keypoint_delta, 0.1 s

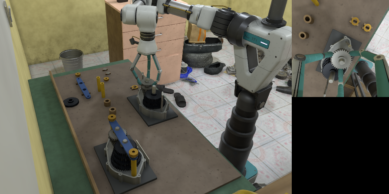R 12 582 949, 0 100 0, 93 0 37, 56, tips 0 -31 198, 31 19 199, -31 19 199. Base. Camera 1563, 1 57 82, 100 -1 0

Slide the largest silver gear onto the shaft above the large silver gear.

R500508500513500504485501494t500524494i460481485m541480485 B500500500
